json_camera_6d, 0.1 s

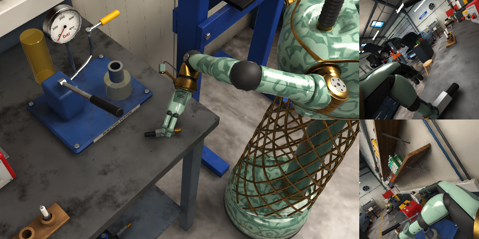R 5 -421 1089, -26 83 -49, -96 -26 6, 81, tips 13 -10 103, 18 89 104, 3 90 105. L -35 25 1154, -29 80 53, 10 -52 85, 58, tips 13 4 104, 20 -66 105, 5 -66 105. Camera 1011, 2 -58 -82
{"right": {"position": [0.005, -0.421, 1.089], "rotation": [0.085, -0.491, -0.867, -0.963, -0.265, 0.055], "gripper": 0.081, "thumb": [0.013, -0.010, 0.103], "index": [0.018, 0.089, 0.104], "middle": [0.003, 0.090, 0.105]}, "left": {"position": [-0.035, 0.025, 1.154], "rotation": [-0.952, -0.299, -0.070, 0.101, -0.520, 0.848], "gripper": 0.058, "thumb": [0.013, 0.004, 0.104], "index": [0.020, -0.066, 0.105], "middle": [0.005, -0.066, 0.105]}}

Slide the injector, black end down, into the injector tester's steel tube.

{"right": {"position": [0.007, -0.421, 1.089], "rotation": [0.087, -0.489, -0.868, -0.963, -0.265, 0.053], "gripper": 0.081, "thumb": [0.013, -0.010, 0.103], "index": [0.018, 0.089, 0.104], "middle": [0.003, 0.090, 0.105]}, "left": {"position": [-0.029, 0.016, 1.164], "rotation": [-0.962, -0.218, -0.168, -0.028, -0.529, 0.848], "gripper": 0.044, "thumb": [0.013, -0.011, 0.105], "index": [0.020, -0.066, 0.106], "middle": [0.005, -0.066, 0.105]}}
